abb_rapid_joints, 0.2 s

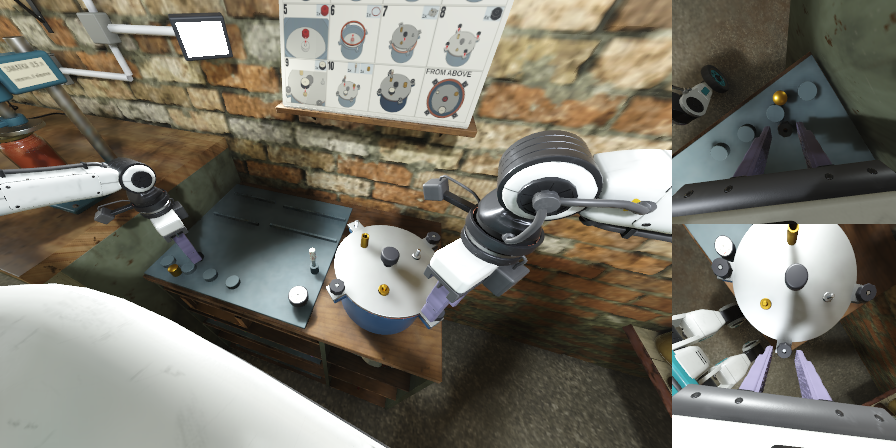R joints 104 25 -98 113 -79 83 32, 368 -59 198, 0 0 -100, 81 -58 0, 42. L joints 73 96 -95 96 89 -68 -19, 318 568 52, 0 0 -100, 34 94 0, 47. Torso joints 318. Base. Head 25 46. Camera 143 34 567, 63 29 -72, 42 -91 0
T_ROB_R: MoveAbsJ [104.1,25.2,-98.4,113.4,-79.2,82.9,32.1], vmax, fine, tool0;
T_ROB_R: g_MoveTo 41.6;
T_ROB_L: MoveAbsJ [72.9,95.8,-95.0,96.4,89.3,-67.7,-19.1], vmax, fine, tool0;
T_ROB_L: g_MoveTo 46.9;
Set_torso [317.5];
Set_base [0.0,0.0,0.0];
Set_head [25.0,46.1];

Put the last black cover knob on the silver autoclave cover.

T_ROB_L: MoveAbsJ [72.6,95.3,-95.2,95.9,89.3,-67.1,-19.4], vmax, fine, tool0;
Set_base [-0.1,0.0,0.0];
